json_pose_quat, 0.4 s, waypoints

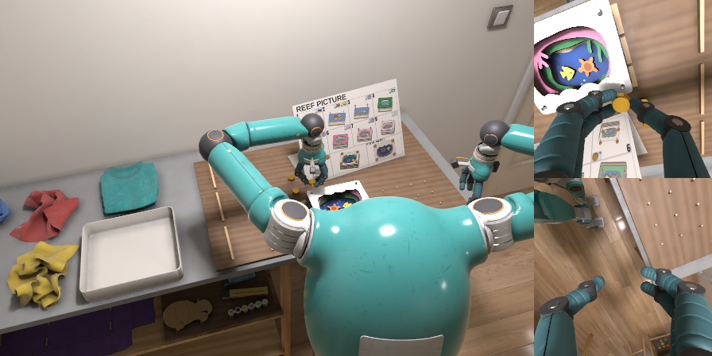R 295 -316 187, -1 1 -100, 99 -13 -1, 49, tips 0 -34 145, 12 32 146, -12 32 146. L 417 149 133, 0 -3 -100, 8 100 -3, 16, tips 0 16 145, 12 -16 146, -12 -17 147. Base. Camera -611 252 1174, 71 3 -71, 1 -100 -4
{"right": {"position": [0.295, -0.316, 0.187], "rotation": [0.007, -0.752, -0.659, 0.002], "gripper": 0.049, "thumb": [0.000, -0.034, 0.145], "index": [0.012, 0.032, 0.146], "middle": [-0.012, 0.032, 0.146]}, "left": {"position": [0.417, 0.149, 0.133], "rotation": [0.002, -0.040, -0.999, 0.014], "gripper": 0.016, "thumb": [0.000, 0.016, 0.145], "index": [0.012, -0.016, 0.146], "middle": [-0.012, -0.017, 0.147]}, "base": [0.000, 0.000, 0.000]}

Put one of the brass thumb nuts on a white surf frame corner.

{"right": {"index": [0.012, 0.031, 0.147]}, "left": {"position": [0.409, 0.149, 0.119], "gripper": 0.001, "thumb": [0.000, 0.004, 0.140], "index": [0.012, -0.006, 0.143], "middle": [-0.012, -0.006, 0.143]}}
